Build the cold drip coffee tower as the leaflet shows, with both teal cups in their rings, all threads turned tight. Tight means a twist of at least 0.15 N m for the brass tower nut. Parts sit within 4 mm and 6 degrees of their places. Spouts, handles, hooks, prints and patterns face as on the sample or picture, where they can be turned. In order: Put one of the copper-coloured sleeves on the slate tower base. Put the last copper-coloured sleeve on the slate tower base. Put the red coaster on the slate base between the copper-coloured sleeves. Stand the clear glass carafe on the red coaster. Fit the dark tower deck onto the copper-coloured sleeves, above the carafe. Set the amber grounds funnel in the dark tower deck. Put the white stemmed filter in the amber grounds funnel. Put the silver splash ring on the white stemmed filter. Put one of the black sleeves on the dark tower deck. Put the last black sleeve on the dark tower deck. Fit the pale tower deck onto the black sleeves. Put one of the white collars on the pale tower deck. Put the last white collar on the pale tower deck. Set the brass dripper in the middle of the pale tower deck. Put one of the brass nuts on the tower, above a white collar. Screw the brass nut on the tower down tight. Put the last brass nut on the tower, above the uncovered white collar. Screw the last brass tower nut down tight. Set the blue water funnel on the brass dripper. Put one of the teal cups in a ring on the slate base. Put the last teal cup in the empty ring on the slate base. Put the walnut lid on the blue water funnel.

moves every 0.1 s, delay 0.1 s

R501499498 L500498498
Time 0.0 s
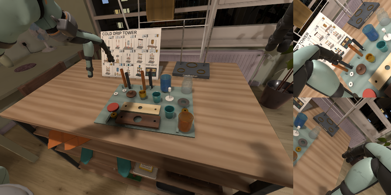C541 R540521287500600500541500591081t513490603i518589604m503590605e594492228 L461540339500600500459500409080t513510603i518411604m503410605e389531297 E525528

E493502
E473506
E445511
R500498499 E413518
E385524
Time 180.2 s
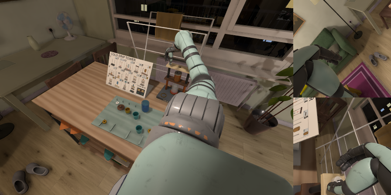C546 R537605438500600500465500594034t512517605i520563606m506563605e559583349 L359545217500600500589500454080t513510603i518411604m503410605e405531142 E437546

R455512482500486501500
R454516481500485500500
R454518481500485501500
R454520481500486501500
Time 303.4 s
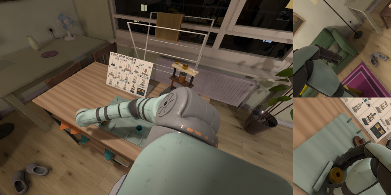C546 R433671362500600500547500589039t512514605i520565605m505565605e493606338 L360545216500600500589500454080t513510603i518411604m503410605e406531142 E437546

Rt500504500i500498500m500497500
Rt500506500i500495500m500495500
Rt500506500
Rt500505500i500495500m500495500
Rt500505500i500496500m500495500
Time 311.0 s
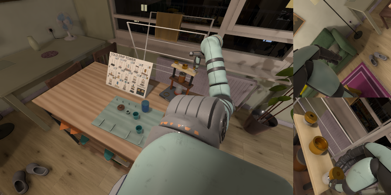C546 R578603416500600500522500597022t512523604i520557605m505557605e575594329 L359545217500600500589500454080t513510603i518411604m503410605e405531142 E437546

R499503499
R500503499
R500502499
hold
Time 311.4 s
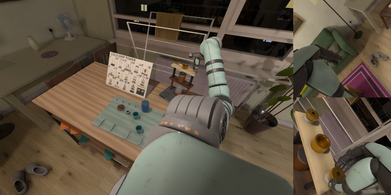C546 R578605416500600500522500597022t513522605i520557605m505556605e574595328 L359545217500600500589500454080t513510603i518411604m503410605e405531142 E437546

hold
hold
R499498499500517500500t501513497i498494498m500494498
R499498499500535500500i498493498e486506510
R499498499501541500500t501513496
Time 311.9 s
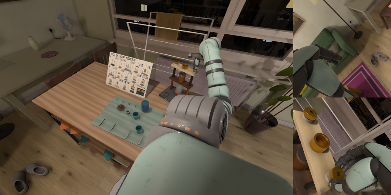C546 R578605416500600499532501595022t513523605i520557605m505556605e573595329 L359545217500600500589500454080t513510603i518411604m503410605e405531142 E437546

R499498499500542500500
R499498499500542500500
R500498499500542499500
R500498498500542499500
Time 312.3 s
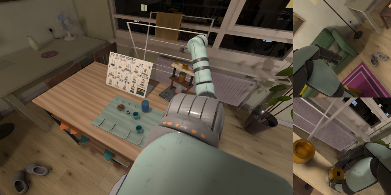C546 R578605416499600500581501558021t512523604i520557605m505557605e562598337 L359545217500600500589500454080t513510603i518411604m503410605e405531142 E437546

R500498498500539499500t501510498i499495499m500495499
R500498498500526499500t500503500i500498500m500498500
R500498498500508500500t500499500i500501500m500501500
R500498498500482500500t500499500i500501500m500501500e519504488
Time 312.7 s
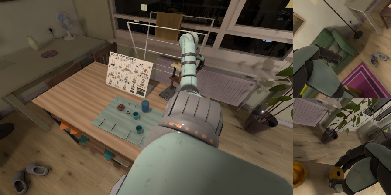C546 R578605416500600501600500509022t512523605i520557605m505557605e547596347 L359545217500600500589500454080t513510603i518411604m503410605e405531142 E437546

R501498498500460500500t500498500i500502500m500502500
R501498498500451500500t500497500i500502500m500502500
R501498499500449500500t500496500i500503500m500503500
R501498499500448501500t500497500i500501500
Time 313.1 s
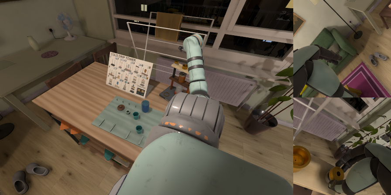C546 R578606416500600500584500554027t512520605i520560606m505560606e561598338 L359545217500600500589500454080t513510603i518411604m503410605e405531142 E437546

R500498499500448501500i500501500
R500498500500448501500
R501498500500448501500
R501497500501449501500
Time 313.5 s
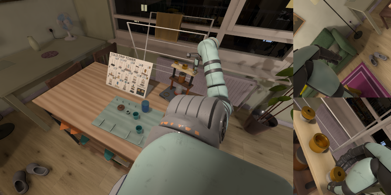C546 R577606416500600499522501598032t512518605i520561606m505562606e574594328 L359545217500600500589500454080t513510603i518411604m503410605e405531142 E437546

R500497500501452501500t500504500i500496500m500497500e501486511
R500497500501469501500t500506500i500494500m500494500
R500498500501490500500i500494500
R500499499500517500500t501500500i500494500m500494500
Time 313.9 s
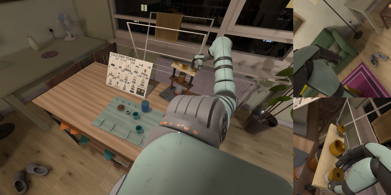C546 R577605416499600500458500591026t512520605i520558606m505559606e576589331 L359545217500600500589500454080t513510603i518411604m503410605e405531142 E437546

R499499499499540500500t500503499i500498499m500498499
R499498499500550500500t501509498i499497499m500497498e498513492
R500499498500552500500t502514496i499495498m500495497
R500498499500552500500t502515496i499494498m500493497
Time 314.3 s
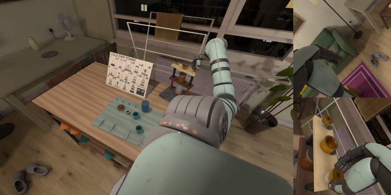C546 R578605416500600499503501600023t512521604i520556605m505557605e576593328 L359545217500600500589500454080t513510603i518411604m503410605e405531142 E437546

R500498499500552499500t502513497i499493498e479506517
R500498499501552499500
R500498500500552499500
R500498499500552499500
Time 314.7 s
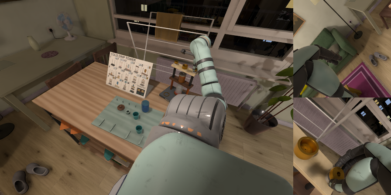C546 R578605416499600500573501568021t513523604i520556605m505557605e568596334 L359545217500600500589500454080t513510603i518411604m503410605e405531142 E437546

R500498499500548499500
R499498499499530499500
hold
hold
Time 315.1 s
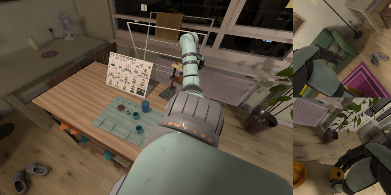C546 R578605416500600500599500510021t512523604i520556605m505557605e550595347 L359545217500600500589500454080t513510603i518411604m503410605e405531142 E437546

hold
R500497498500502500500t501508498i499495499m500495499
R500497498500500500500t500503500i500498500m500498500
R500498499500481500500t500499500i500501500m500501500
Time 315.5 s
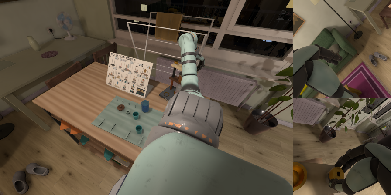C546 R577605416500600500600500508021t513523604i520556605m505557605e548595348 L359545217500600500589500454080t513510603i518411604m503410605e405531142 E437546

R500498499501460500500t500499500e545506471
R501498498501451501500t500498500i500502500m500502500
R501498497500449501500t500498500i500502500m500502500
R501498498500448501500t500498500i500502500
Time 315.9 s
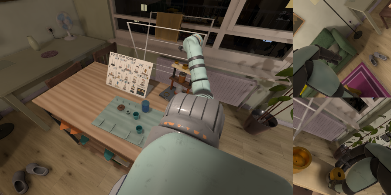C546 R578605416500600500585500553025t513521605i521558606m505559605e564596338 L359545217500600500589500454080t513510603i518411604m503410605e405531142 E437546

R500498499500448501500t500498500
R500498500500448500500m500499500
R500498500500448500500
R500498500500448501500e505490503
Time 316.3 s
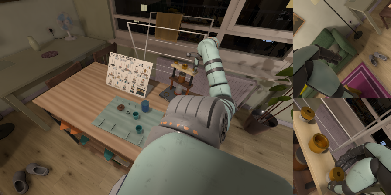C546 R577605416500600499522501598029t512519605i521560606m505561606e576593328 L359545217500600500589500454080t513510603i518411604m503410605e405531143 E437546

R500498500501452502500t500504500i499496500m500497500
R500498500501469501500t500506500i499494500m500494500
R500498500501490500500t500506500i500494500
R500498499500518500500t500501500i500494500m500499500
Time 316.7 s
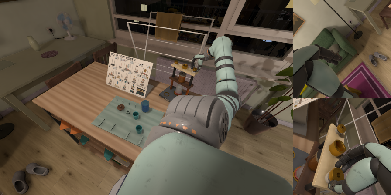C546 R577605416500600500458500591024t513520605i520557606m505557606e578588330 L359545217500600500589500454080t513510603i518411604m503410605e405531142 E437546

R500498499499540500500t500507498i500497499m500498498e501512488
R500499498500549500500t501512496i499496498m500495497
R500499498501552500500t502516496i499494498m500492497e495509498
R500498499500552500500t502514496
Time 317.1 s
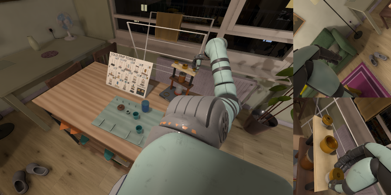C546 R578605416500600499504501600022t512522604i520555606m505557605e578591327 L359545217500600500589500454080t513510603i518411604m503410605e405531142 E437546

R500498499500552500500i498492498
R500498499500551500500m499491497
R500498499500551500500
R500498499500552499500
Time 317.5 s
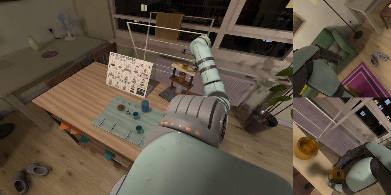C546 R578605416499600500573501568021t513523604i520556606m506557605e571593333 L359545217500600500589500454080t513510603i518411604m503410605e405531142 E437546

R500498499500549499500t500510497i499494498m500494498
R499498498500532500500t500504499i500498499m500498499
R499498498500510500500t501500500i500501500m500501500
R500498498500482500500t501499500i500502500m500501500
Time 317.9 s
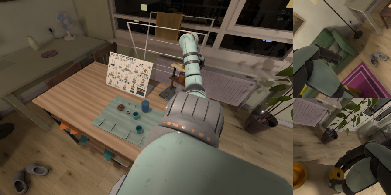C546 R578605416500600501600500509022t513522604i520556605m505557605e553594346 L359545217500600500589500454080t513510603i518411604m503410605e405531142 E437546

R501498498500459500500t501498500i500502500m500501500
R501498497500450500500t500497500i500502500m500502500
R500498498499448501500t499497500i500502500m500503500
R500499499499448501500t499499500i500503500m500501500
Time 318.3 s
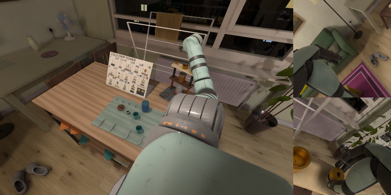C546 R578605416501600500585499553027t514520604i520558606m505559606e567594337 L359545217500600500589500454080t513510603i518411604m503410605e405531142 E437546

R500498500500448501500
R500498500501448501500
R500498499500448501500
R500497499500448501500e503492503
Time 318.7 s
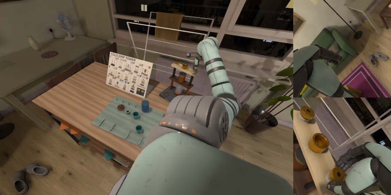C546 R577605416501600499523501597030t513518604i520561606m505560606e578591327 L359545217500600500589500454080t513510603i518411604m503410605e405531142 E437546

R501497500501451502500t500503500i500496500m500497500
R500498500501468502500t500505500i500494500m500494500
R499498500501490500500i500494500
R499498500500518500500t499499500i500494500m500499500
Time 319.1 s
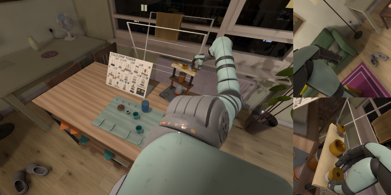C546 R578605416499600499458500591025t513521604i520558606m505558606e579587329 L359545217500600500589500454080t513510603i518411604m503410605e405531142 E437546

R500498499500540500500t500502499i500498499m500498499e503510488
R500499498500549500500t500508498i499497499m500496498
R500499498500551500500t502513497i499495498m500494498e497506499
R500498499500552500500t502515497i499493498m500492497
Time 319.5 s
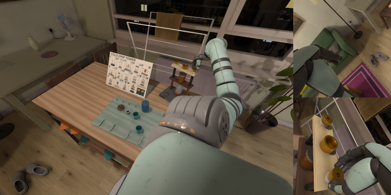C546 R578605416499600499504501600023t512521604i520556606m505556606e580589326 L359545217500600500589500454080t513510603i518411604m503410605e405531142 E437546

R499498499500552500500t502513497
R499498499500551499500e474505525
R499498499500552499500i498492498
R499498499500552499500
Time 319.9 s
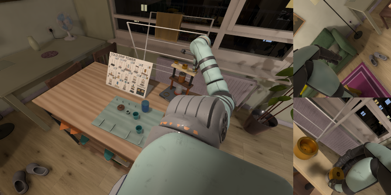C546 R578605416499600500573501568021t513522604i521556605m505556605e573591333 L359545217500600500589500454080t513510603i518411604m503410605e405531142 E437546

R499498499500548499500
R499498499499529499500
R499498499499510500500
R500498498
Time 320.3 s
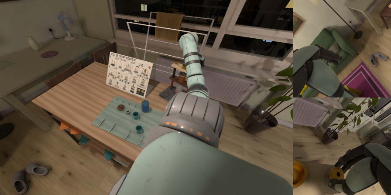C546 R578606416500600501599500510021t513522604i520556605m505556605e556593345 L359545217500600500589500454080t513510603i518411604m503410605e405531142 E437546

hold
Rt501510497i499494498m500494498
R499498499500502500500t500503499i500498499m500498499
R499498499500500500500t500499500i500501500m500501500
